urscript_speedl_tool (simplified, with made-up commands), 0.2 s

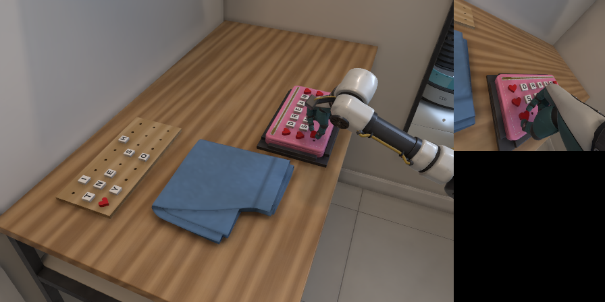R 245 635 826, 1 100 1, -33 -1 94, 10, tips 15 30 124, 15 63 125, 7 45 62, -10 43 56, -22 41 51. Base. Camera 710, 0 65 76, 100 0 0

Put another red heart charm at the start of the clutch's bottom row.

speedl(in_tool([0.002, -0.002, 0.018, 0.00, 0.00, 0.00]), a=5)
rq_move(255)
set_thumb([0.000, 0.000, 0.000])
set_index([0.000, 0.000, 0.000])
set_middle([0.000, 0.000, 0.000])
set_ring([0.000, 0.000, 0.000])
set_little([0.000, 0.000, 0.000])
set_base([0.000, 0.000, 0.00])
